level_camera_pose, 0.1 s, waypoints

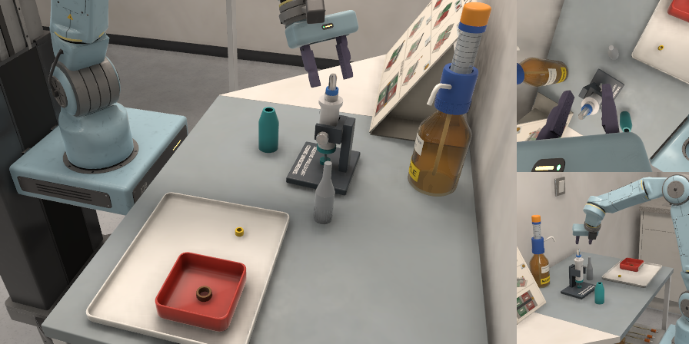R 91 329 694, 25 86 -45, -93 8 -36, 44. Camera 544, 0 59 81, 100 0 0
R523582423525586455407508464044

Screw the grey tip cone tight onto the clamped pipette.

R522588415513594469402509484044
